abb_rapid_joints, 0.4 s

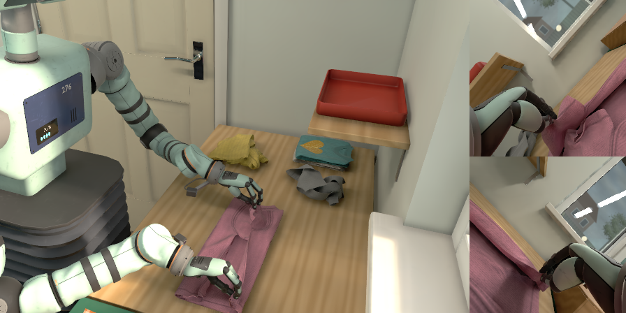R joints 29 25 -42 100 -13 -66 86, 567 -110 42, 57 0 -82, 82 0 57, 0, tips 10 38 102, 17 45 104, 4 47 105. L joints 19 25 -30 113 -7 -65 71, 538 151 76, 57 0 -82, -82 0 -57, 0, tips 9 -41 101, 17 -41 104, 2 -48 106. Torso joints 227. Base. Camera 728 -653 723, -25 82 -52, 95 31 2
T_ROB_R: MoveAbsJ [28.9,24.9,-41.9,99.6,-12.8,-65.6,86.1], vmax, fine, tool0;
T_ROB_R: g_MoveTo 0.0;
T_ROB_R: Set_thumb [9.8,37.6,101.8];
T_ROB_R: Set_index [17.2,44.8,104.3];
T_ROB_R: Set_middle [3.6,46.9,104.7];
T_ROB_L: MoveAbsJ [19.0,24.9,-30.4,112.6,-7.2,-64.8,70.9], vmax, fine, tool0;
T_ROB_L: g_MoveTo 0.0;
T_ROB_L: Set_thumb [9.2,-41.1,101.4];
T_ROB_L: Set_index [17.4,-41.3,103.8];
T_ROB_L: Set_middle [1.5,-47.7,105.6];
Set_torso [227.3];
Set_base [0.0,0.0,0.0];

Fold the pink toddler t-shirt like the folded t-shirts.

T_ROB_R: MoveAbsJ [25.7,24.1,-43.9,96.7,-29.6,-60.1,95.0], vmax, fine, tool0;
T_ROB_R: Set_thumb [16.5,59.1,90.2];
T_ROB_R: Set_index [16.6,27.7,95.4];
T_ROB_R: Set_middle [4.2,37.9,100.2];
T_ROB_L: MoveAbsJ [12.6,23.8,-32.7,109.7,-27.8,-53.5,79.3], vmax, fine, tool0;
T_ROB_L: Set_thumb [16.2,-61.6,90.2];
T_ROB_L: Set_index [16.3,-26.5,95.5];
T_ROB_L: Set_middle [3.7,-36.4,100.0];
